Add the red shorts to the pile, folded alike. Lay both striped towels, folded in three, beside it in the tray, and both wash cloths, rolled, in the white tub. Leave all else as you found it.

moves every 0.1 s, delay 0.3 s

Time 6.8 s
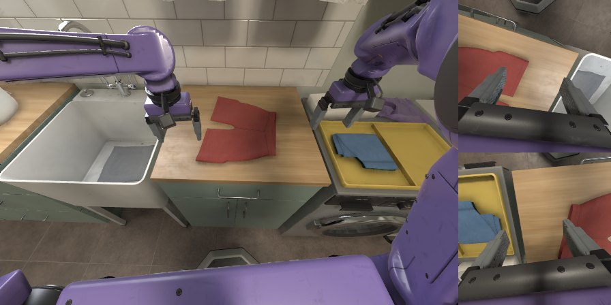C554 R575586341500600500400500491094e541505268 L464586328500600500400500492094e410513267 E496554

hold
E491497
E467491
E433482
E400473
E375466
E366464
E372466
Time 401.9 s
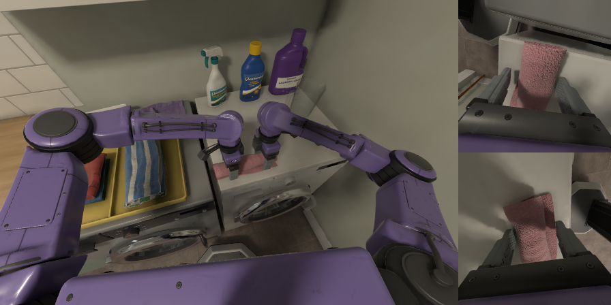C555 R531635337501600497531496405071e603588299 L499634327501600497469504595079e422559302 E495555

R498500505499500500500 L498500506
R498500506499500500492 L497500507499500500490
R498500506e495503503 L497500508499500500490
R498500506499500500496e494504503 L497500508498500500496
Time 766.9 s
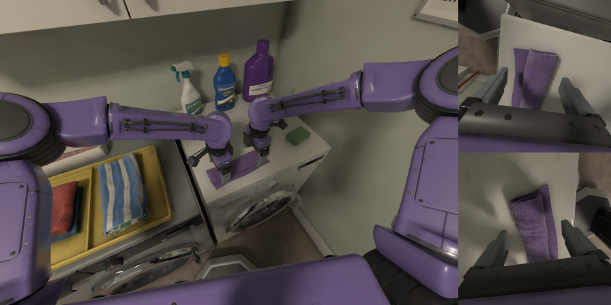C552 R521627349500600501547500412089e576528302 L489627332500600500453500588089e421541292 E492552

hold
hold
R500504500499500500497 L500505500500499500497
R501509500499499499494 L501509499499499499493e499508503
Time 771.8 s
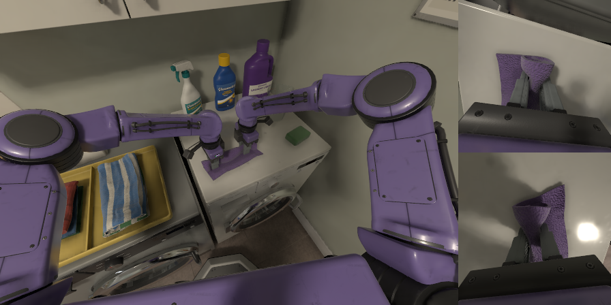C552 R515635361496600508549509413023e568536309 L483636343495600508451491586023e422548295 E492552

R500497501517500509500e505480486 L500497500517500510500
R500497501517500509500 L500498501517500510500e521482495
R499497501517500509500 L499498501517500510500
R498498501515500509500e463471481 L499498501515500508500
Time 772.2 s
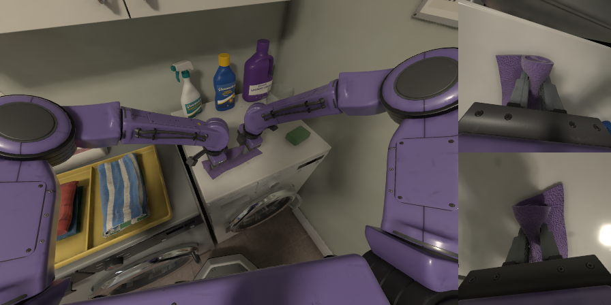C552 R515635362486596525547529417023e572530304 L482634343486596525452471583023e427540293 E492552

R500499498511499507500e463476483 L499498500513500507500
R501500496509499505500e495492494 L500498500511500506500
R500499497510499506500e539514506 L500498500511500506500
R500498501514500508500 L501498500513500508500
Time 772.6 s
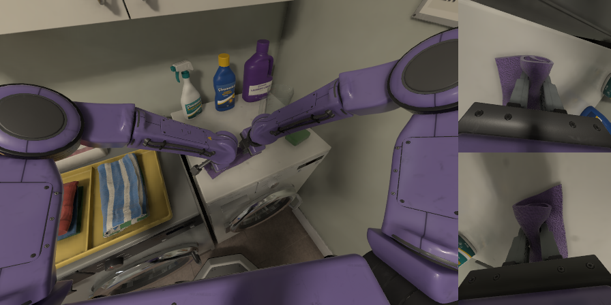C552 R515634362476587542543549424023e563522299 L482634344476587543457451576023e435536292 E492552

R500496503517500510500 L502497500515500509500
R500494504518501511500 L501497500516500510500
R500494502519500511500 L500496499517500509500e532499494
R499495501519500510500 L499497499517500510500e527505498
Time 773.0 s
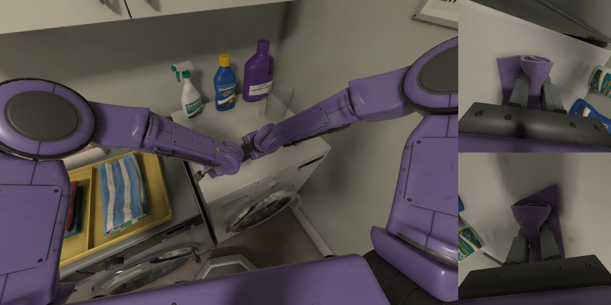C552 R514634361469578554539562432023e579529301 L482633344468577555462437567023e442533290 E492552

R500496500517500509500 L500497499516500509500e521509501
R501496500514500508500 L501498499513500508500e517510502
R501497500510500506500 L501498499510500505500
hold
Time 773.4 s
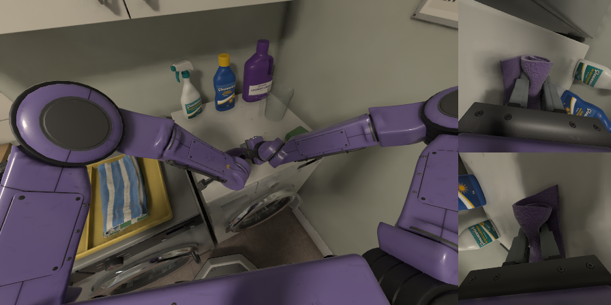C552 R514633361461562568531578446023e597546302 L482632344461562568469421554023e452534289 E492552

hold
hold
hold
hold
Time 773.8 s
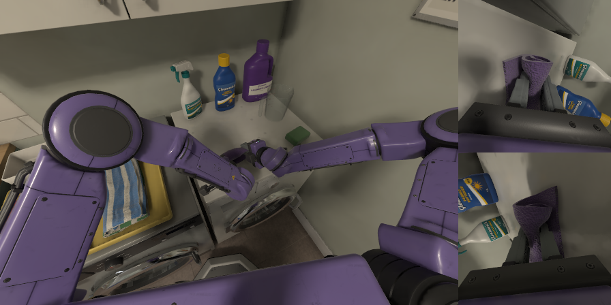C552 R515632361459556572528583451023e602552301 L483632343459556572472417548023e456535289 E492552

L500499500500500500508e494503503
L499498501500500500516e490504505
L498498501e487505506
L496499500e486505506
L492499497e482505507
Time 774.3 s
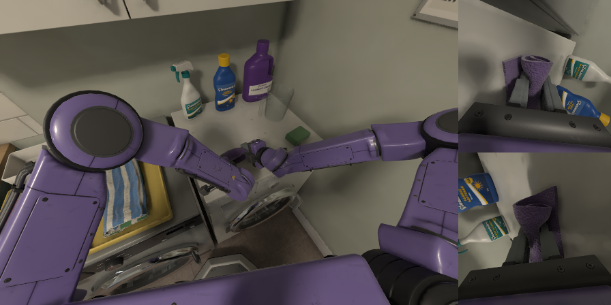C552 R515632361459556572528583451023e602552301 L482632344459555572472417548038e454536289 E492552

L487499493500500500503e478505507
L484499490e479500504
L481500488e482497501
L479499487499500500500e485493498
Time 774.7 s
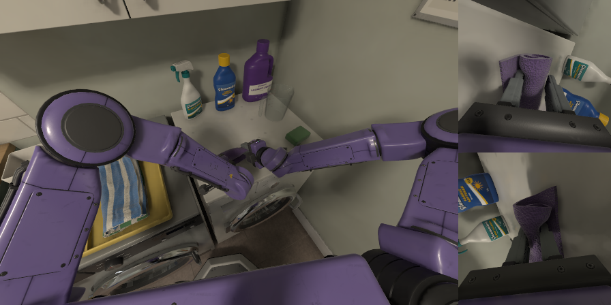C552 R515632361459556572528583451023e602552301 L481631343459556572472417548042e449537291 E492552

L478499487e485492497
L480499487
L482498489498500499505
L489496492493500497500
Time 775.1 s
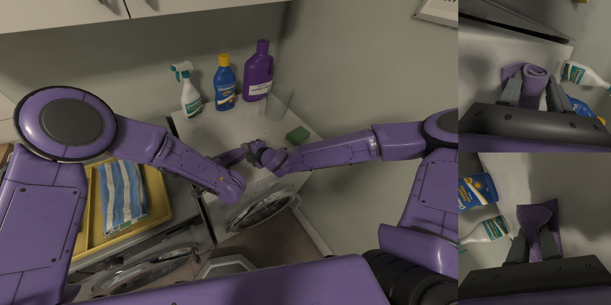C552 R514632361459556572528583451023e602552301 L474631339459556572472417549042e443535291 E492552

L495494495487500494503
L501489498483499491500
L504484499481500489503e455497493
L507483500480500488500e456501494
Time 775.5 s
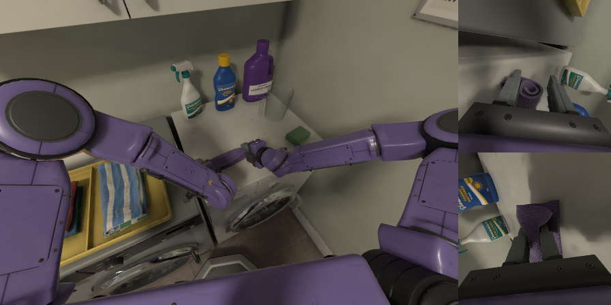C552 R515632361459556572528583451023e602552301 L470630336460560570470420552050e436533290 E492552

L508485501480501487503
L511488504481501487500
L513490506481501486500
L516491509481501486500
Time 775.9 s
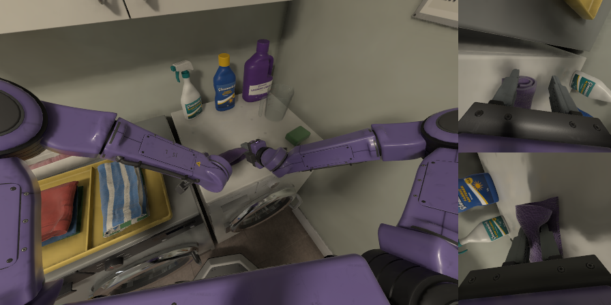C552 R515632361459556572528583451023e602552301 L471625335469578554462437568056e422532288 E492552

L518492511481501486505
L521493512481501486500e490522508
L522495512482501485500
L523497512482501486500
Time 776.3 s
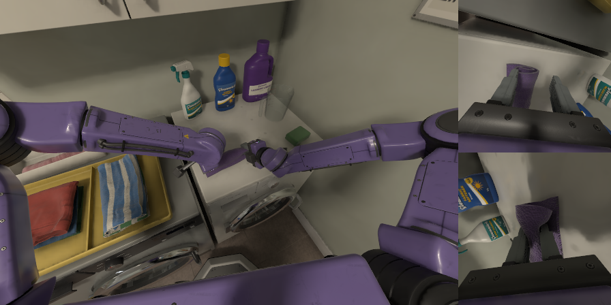C552 R515632361459556572528583451023e602552301 L476622338484593533454463581061e415536288 E492552

L523499512482501486504
L524500513483501487500
L525502513484500488500
L527503514484500488500
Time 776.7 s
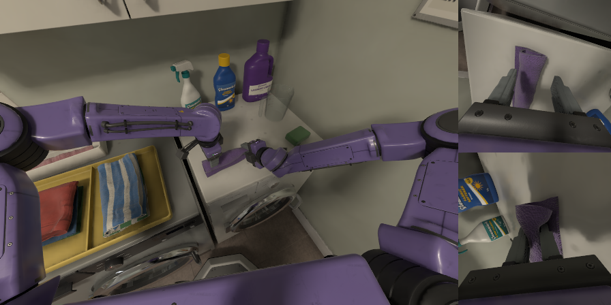C552 R515632361459556572528583451023e602552301 L483620341498599515451486586065e415544292 E492552

L528504513485499489503
L525504512487500490500
L520504510490500492500e522523510
L513503506494500495500
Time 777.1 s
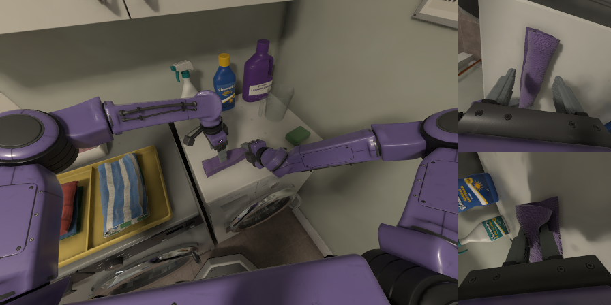C552 R515632361459556572528583451023e602552301 L491621346512599496451510586068e422552296 E492552

L506502503
hold
hold
L500500500500500500500
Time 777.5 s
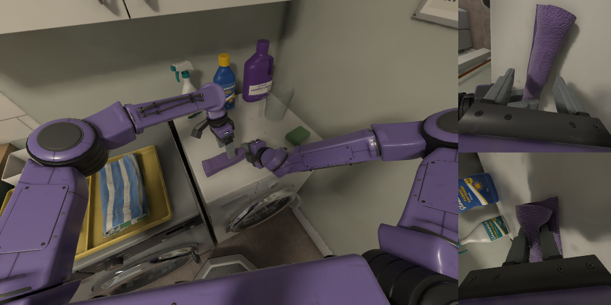C552 R515632361459556572528583451023e602552301 L497622349521597485452524584068e427558299 E492552

hold
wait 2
L502504500
L504508501501500501503
L506515502501500503500
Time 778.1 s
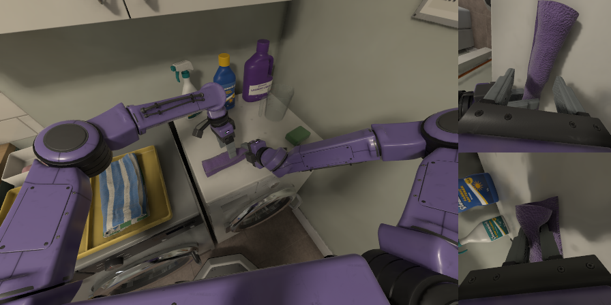C552 R515632361459556572528583451023e602552301 L498622349521597484452524584068e428558299 E492552

L508519502502500504505
L507521502502501504500
L506520501503501504500
L503519500503501503500
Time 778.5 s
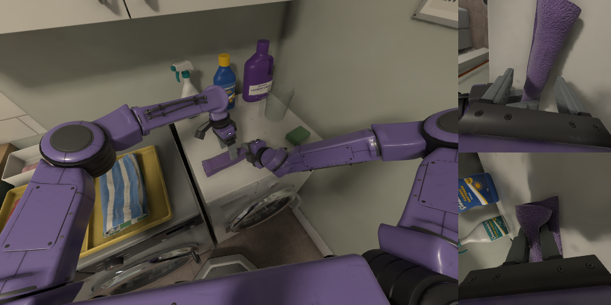C552 R515632361459556572528583451023e602552301 L500627350518597485451522585073e431559299 E492552

L501518500504500503500
L500516500504500502500
L500513500504500502497
L500509500502500501500
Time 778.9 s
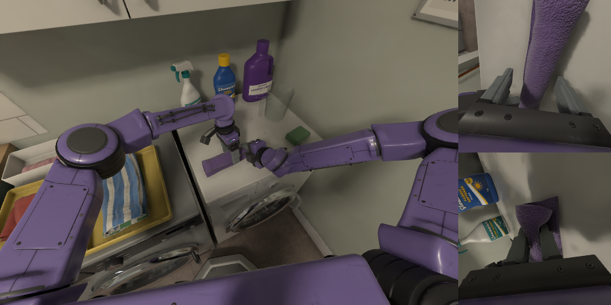C552 R515632361459556572528583451023e602552301 L501634350514598489451517586073e433561300 E492552

L500505499499500499500
L500502499497500498500
L500501500495500497500
L500501500495500497500
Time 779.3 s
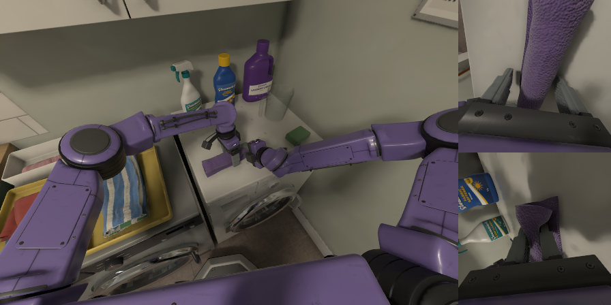C552 R515632361459556572528583451023e602552301 L501636350513599491451514586073e434562300 E492552

L500501500495500497497
L500502501495500497500
L500502501495500498497
L500503500495500497500
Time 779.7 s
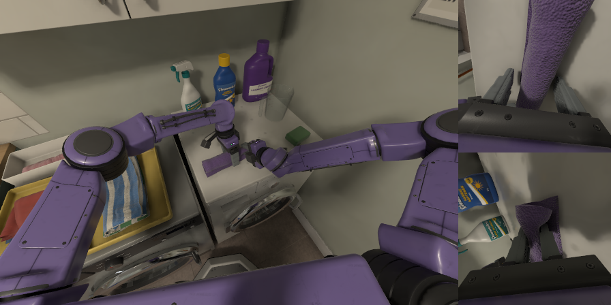C552 R515632361459556572528583451023e602552301 L501636350516598486452520585068e434564300 E492552

L500503500495500497497e501512501
L500504500494500496500
L500504499494500496497
L501505499495500497500
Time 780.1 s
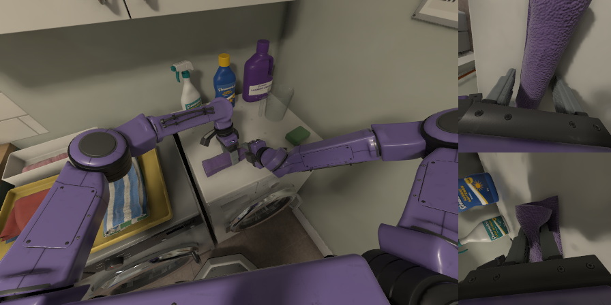C552 R515632361459556572528583451023e602552301 L501636351518597482452525584061e435565301 E492552

L501505498497500498497
hold
L502505498498500499497
hold
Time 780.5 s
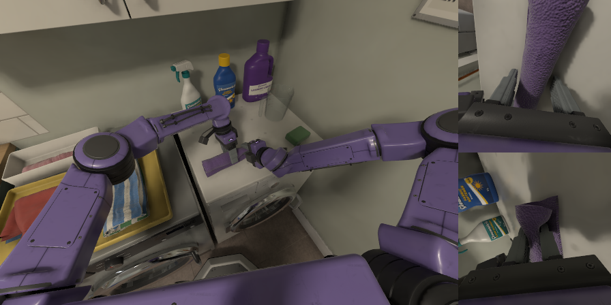C552 R515632361459556572528583451023e602552301 L500635351521595478453530583055e436568301 E492552

L502505498498500499497
hold
L502505498499500499497
hold
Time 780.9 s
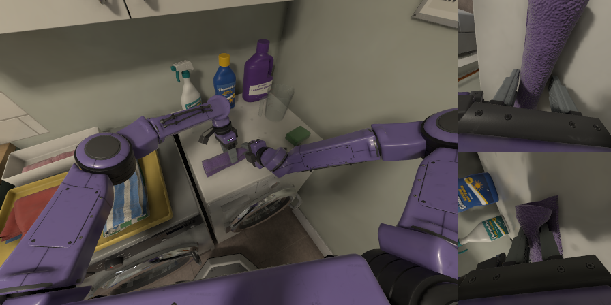C552 R515632361459556572528583451023e602552301 L500636351521595477453530583049e436568301 E492552

L502504498499500499497
hold
L502504498499500499497
hold
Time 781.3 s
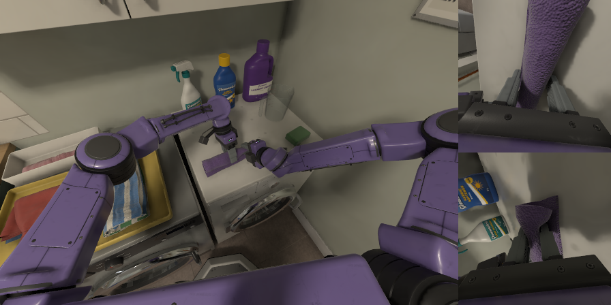C552 R515632361459556572528583451023e602552301 L500636351520595477453530583044e436568301 E492552

L501503499499500499497
hold
L501503499499500499497
hold
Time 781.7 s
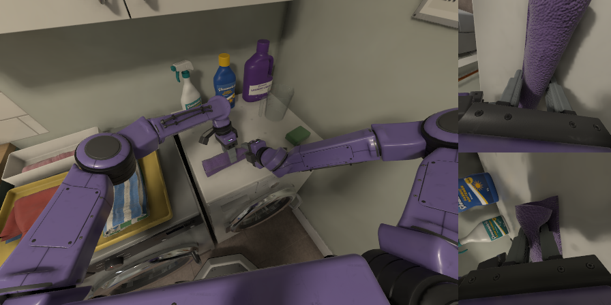C552 R515632361459556572528583451023e602552301 L501636351521595477453530583038e436568301 E492552

L501503499499500499497
hold
L501502499499500499497
hold
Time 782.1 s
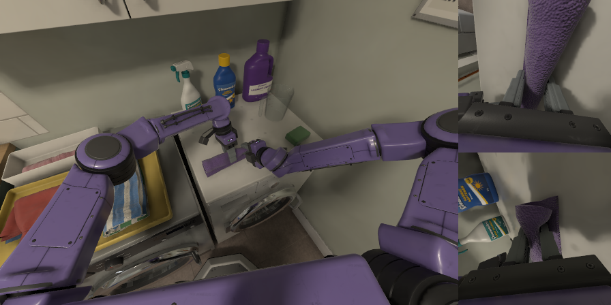C552 R515632361459556572528583451023e602552301 L501636351521595477453531583033e436568301 E492552

L501502500500500499497
hold
L501502500500500500497
hold
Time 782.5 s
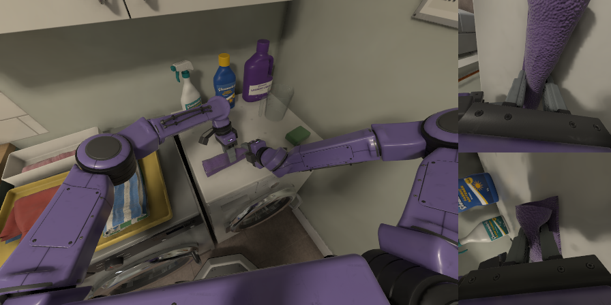C552 R515632361459556572528583451023e602552301 L501636350522595476453531583028e436568301 E492552

L500502500500500500497
hold
hold
hold
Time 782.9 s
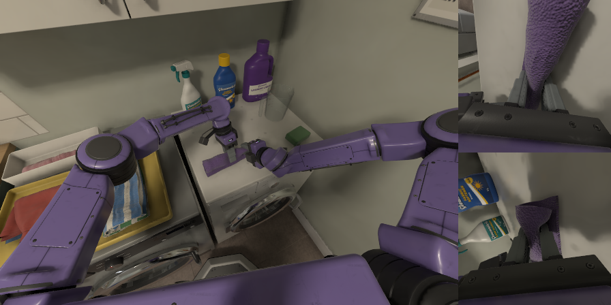C552 R515632361459556572528583451023e602552301 L501636350521595476453531583026e436568301 E492552

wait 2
R500499501500500500507
R499498502499500500517
R500497503
R501498503498500499500
